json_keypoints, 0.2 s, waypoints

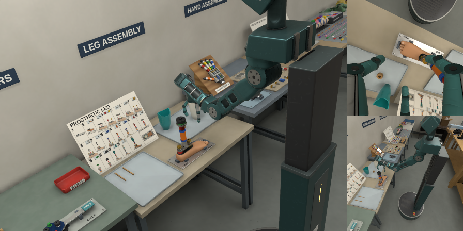R 565 -111 213, 0 1 -100, 13 99 1, 101, tips 0 -59 152, 51 30 153, -51 29 153. Base. Camera -531 983 1119, 66 -56 -50, -70 -70 -14
{"arm": {"points": [565.6, -112.5, 332.7, 557.2, -171.1, 212.0, 573.4, -51.0, 213.5], "thumb": [0.0, -58.9, 152.4], "index": [51.4, 29.6, 152.7], "middle": [-50.7, 29.3, 152.8]}, "base": [0.0, 0.0, 0.000]}

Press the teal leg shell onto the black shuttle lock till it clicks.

{"arm": {"points": [566.4, -127.7, 300.6, 548.1, -185.9, 180.9, 584.8, -70.6, 180.4], "thumb": [0.0, -59.8, 152.4], "index": [51.9, 29.5, 152.7], "middle": [-50.1, 29.3, 152.7]}, "base": [0.1, 0.0, 0.000]}
